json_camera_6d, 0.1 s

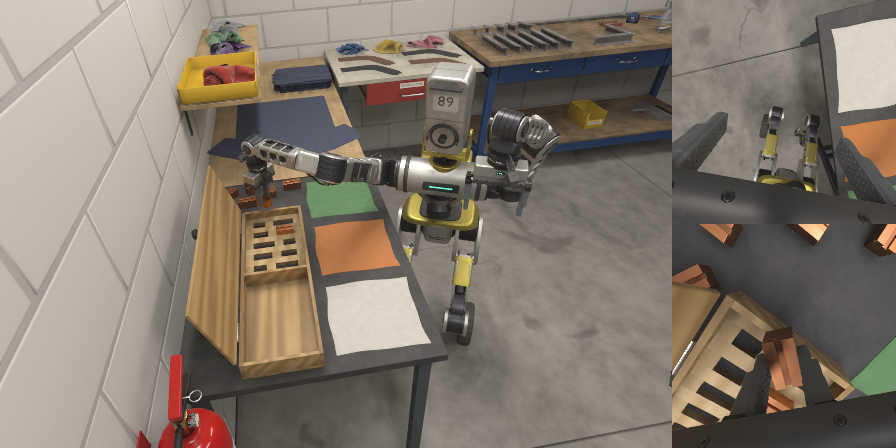R -255 -90 1523, 5 78 62, 50 -56 66, 28. L 372 -41 1028, 5 78 62, -96 -14 26, 110. Base. Camera 1793, -5 -78 -62
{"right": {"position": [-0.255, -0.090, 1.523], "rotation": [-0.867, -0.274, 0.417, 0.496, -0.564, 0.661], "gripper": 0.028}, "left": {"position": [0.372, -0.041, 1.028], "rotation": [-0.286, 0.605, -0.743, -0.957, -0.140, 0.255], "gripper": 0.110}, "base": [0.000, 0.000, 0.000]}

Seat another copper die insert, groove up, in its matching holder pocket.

{"right": {"position": [-0.257, -0.078, 1.506], "rotation": [-0.927, -0.189, 0.324, 0.371, -0.591, 0.717], "gripper": 0.000}, "left": {"position": [0.372, -0.041, 1.028], "rotation": [-0.286, 0.605, -0.743, -0.957, -0.140, 0.255], "gripper": 0.110}, "base": [0.000, 0.000, 0.000]}
